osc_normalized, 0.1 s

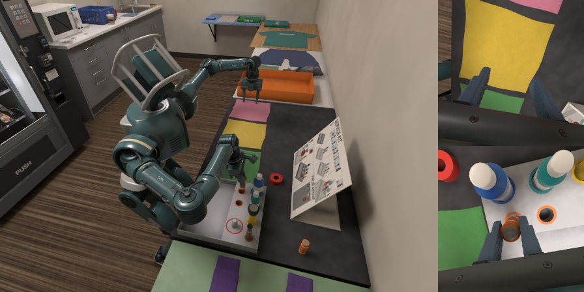R 427 -85 107, 31 1 -95, 0 -100 -1, 25. L 378 421 209, 0 -1 -100, 100 1 0, 60. Base. Camera 505 -765 863, -20 74 -64, 97 24 -2

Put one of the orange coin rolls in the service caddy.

[-0.002, 0.002, -0.006, 0.005, 0.006, 0.000, 0.60, 0.000, 0.000, 0.000, 0.000, 0.000, 0.000, -0.09, 0.000, 0.000, 0.000]
